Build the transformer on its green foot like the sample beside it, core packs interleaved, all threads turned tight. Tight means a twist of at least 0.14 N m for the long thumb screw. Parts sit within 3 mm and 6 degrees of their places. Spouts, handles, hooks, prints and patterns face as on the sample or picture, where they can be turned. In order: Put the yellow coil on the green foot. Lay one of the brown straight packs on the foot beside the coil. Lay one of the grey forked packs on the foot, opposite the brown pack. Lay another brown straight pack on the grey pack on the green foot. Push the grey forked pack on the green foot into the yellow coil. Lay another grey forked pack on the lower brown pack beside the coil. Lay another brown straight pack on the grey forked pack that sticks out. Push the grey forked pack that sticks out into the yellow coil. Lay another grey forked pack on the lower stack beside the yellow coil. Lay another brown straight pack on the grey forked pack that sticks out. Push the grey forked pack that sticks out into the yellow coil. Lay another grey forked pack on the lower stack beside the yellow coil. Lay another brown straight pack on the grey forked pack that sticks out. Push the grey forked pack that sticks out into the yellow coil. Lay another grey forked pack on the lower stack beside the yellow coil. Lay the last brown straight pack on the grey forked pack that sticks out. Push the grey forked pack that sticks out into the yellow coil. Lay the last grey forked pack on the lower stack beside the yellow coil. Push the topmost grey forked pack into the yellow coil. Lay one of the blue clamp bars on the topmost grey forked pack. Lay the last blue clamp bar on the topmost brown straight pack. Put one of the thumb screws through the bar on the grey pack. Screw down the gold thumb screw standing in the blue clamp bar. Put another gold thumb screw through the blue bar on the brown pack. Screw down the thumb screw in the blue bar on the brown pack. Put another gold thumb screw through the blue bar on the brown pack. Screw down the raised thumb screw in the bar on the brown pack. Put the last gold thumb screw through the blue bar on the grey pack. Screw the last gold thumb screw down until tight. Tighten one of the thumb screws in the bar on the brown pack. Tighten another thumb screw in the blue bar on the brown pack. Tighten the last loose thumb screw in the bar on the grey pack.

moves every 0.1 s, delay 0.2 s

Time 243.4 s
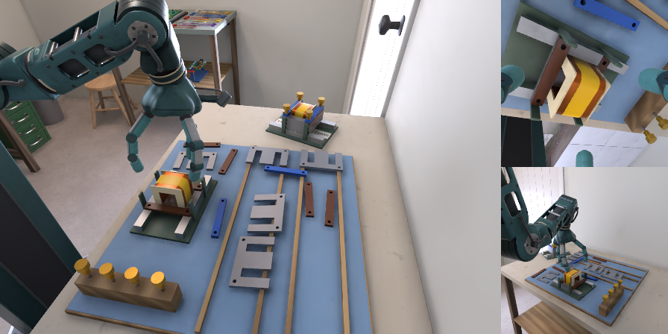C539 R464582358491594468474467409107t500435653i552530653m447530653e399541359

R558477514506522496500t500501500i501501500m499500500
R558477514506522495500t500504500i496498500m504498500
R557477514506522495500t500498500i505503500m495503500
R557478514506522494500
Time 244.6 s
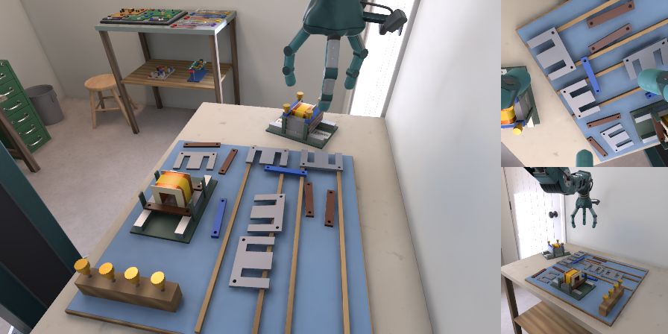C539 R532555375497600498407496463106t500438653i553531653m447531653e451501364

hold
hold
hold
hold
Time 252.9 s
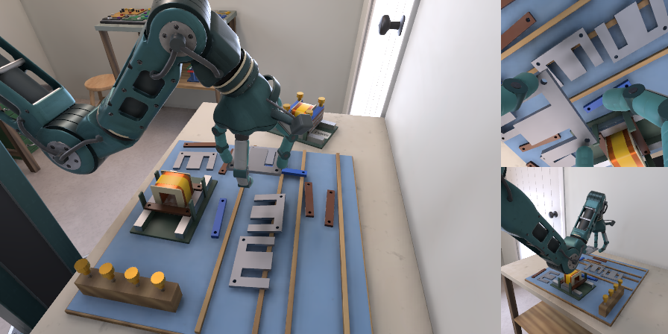C539 R495577343502600501405502469075t500446653i524514649m452528653e430564347

R443515472501501501500
R445520475
R449529481501500501500
R455536488
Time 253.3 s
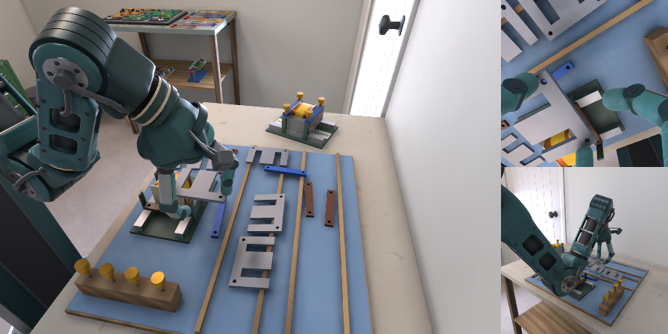C539 R472581330502600502405502469075t500446653i524514649m452528653e414573342

R469535496501501501500
R483527501
R494515502
hold
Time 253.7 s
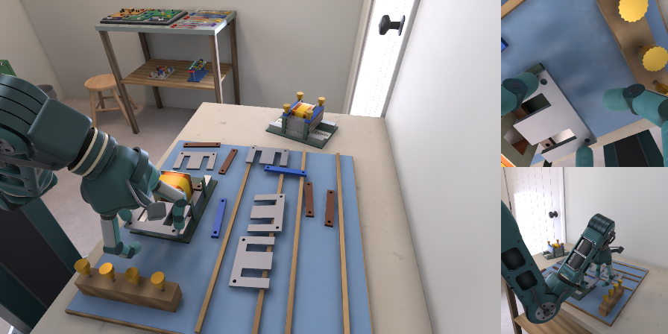C539 R455593325501600503405502469075t500446653i524514649m452528653e396581346

hold
hold
R500501502500502500500
R500502503500503500500
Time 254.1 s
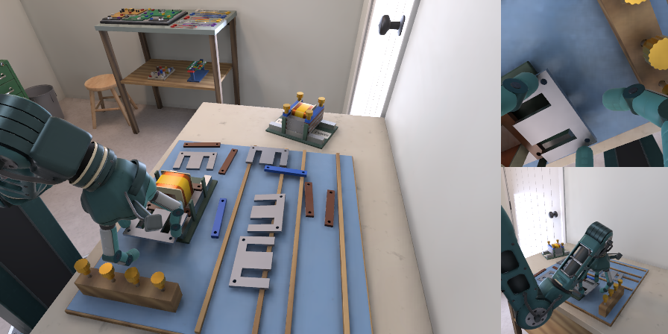C539 R452598325501600503405502470075t500446653i524514649m452528653e392582348

R500502505
R501501505
R500500504
R499500502
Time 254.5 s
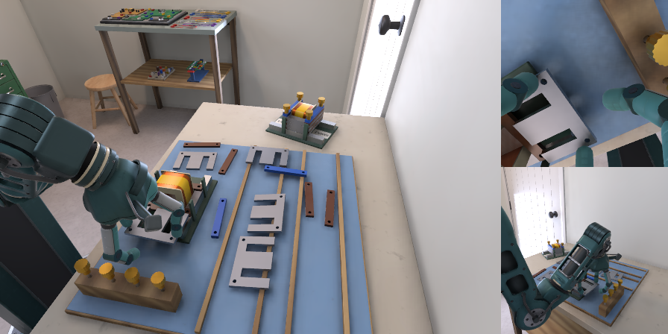C539 R452599327501600503404501472075t500446653i524514649m452528653e391582349

R500499502501498500500
R502499503501497500500
R503499505500497500500
R503499507
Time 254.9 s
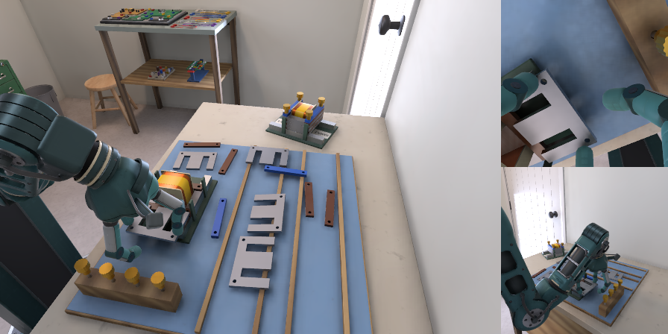C539 R453599328501600503404502472075t500445653i524514649m452528653e391582349

R502499507
R501499506
R501499505
R501499504
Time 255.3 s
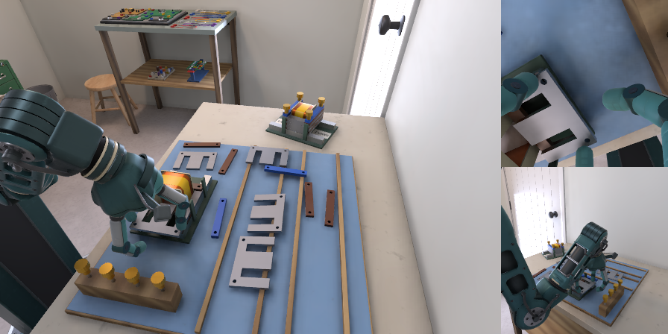C539 R454599330501600503405501469075t500446653i524514649m452528653e392582350

R500499503
hold
hold
hold
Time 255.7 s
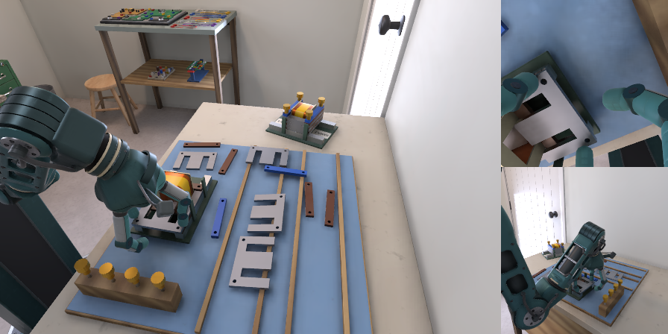C539 R454599332501600503405501469075t500446653i524514649m452528653e391582350

R501499505
R502498510
R502498511
R501499509
R501500505
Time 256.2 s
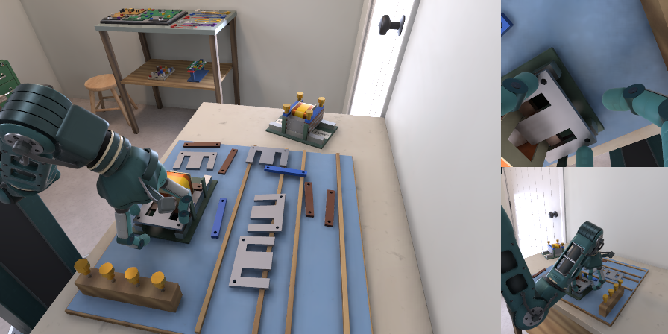C539 R454599333501600503405502469075t500446653i524514649m452528653e391582351

R500500502
hold
hold
Rt500511499m513493499
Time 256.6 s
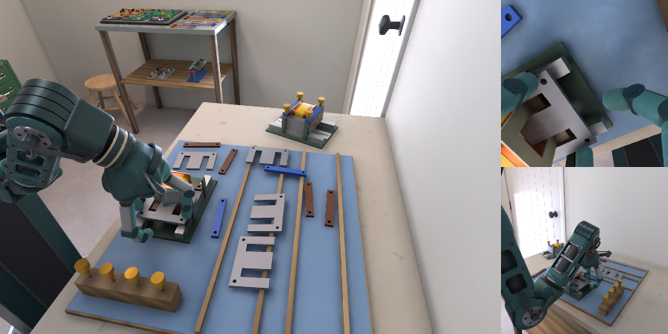C539 R455599336501600503405502469075t500445653i524514649m452528653e391582352

Rt500499500m501500500
Ri501500502m499501500
Rt500498500i502501502m498501500
R500500500t500497500i502501502m497502500
Rt500497500i503501501m497502500
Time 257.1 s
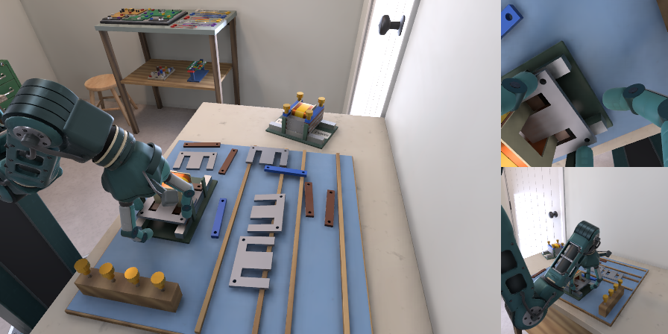C539 R455599336501600503405502469076t500445653i524514650m452528653e391582352

Rt500494500i514508503m495503500
Ri522512502m497502500
Ri521512501m499500500
Rt500497500i515508500m501499500
hold
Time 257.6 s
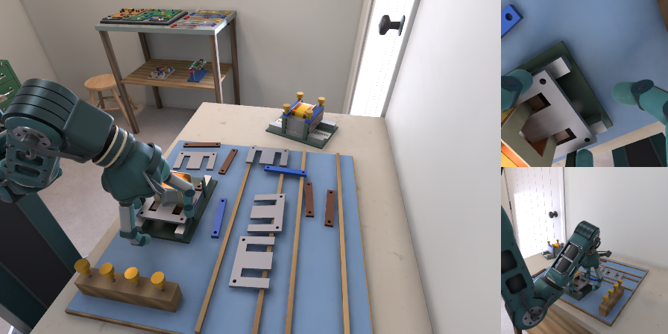C539 R455599336501600503405502469088t500440653i532518652m447530653e391582351

Ri504502500
hold
hold
R500492498t500495499i503502500m499501500
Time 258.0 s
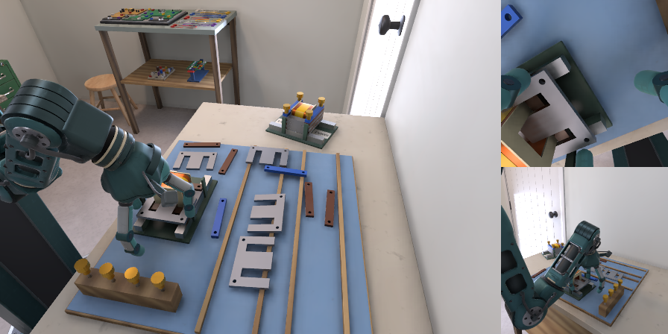C539 R455599336501600503405502469103t500438653i550529653m448530653e391582351

R499485496
R499481494
R498484494t500502500
R499490496t500504501
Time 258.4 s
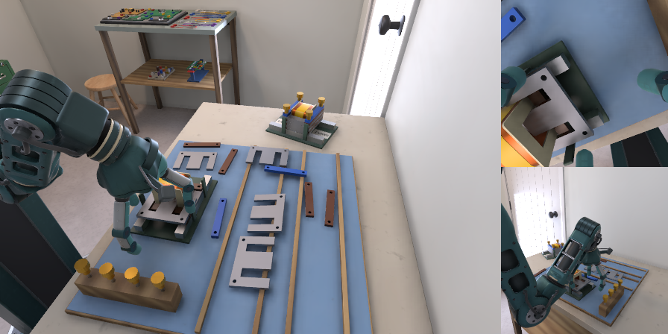C539 R455595335501600503405502469109t500434652i553531653m447531653e393582350

hold
hold
Rt500501500
R500499500
R500494500e500495500
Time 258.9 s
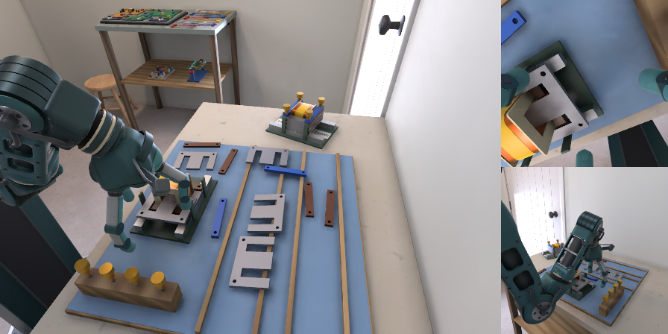C539 R454591334501600503405502469107t500438653i553531653m447531653e396581348

R500487500e500486500
R500480500e500480500
R500478500e500478500
R500481500e499480501
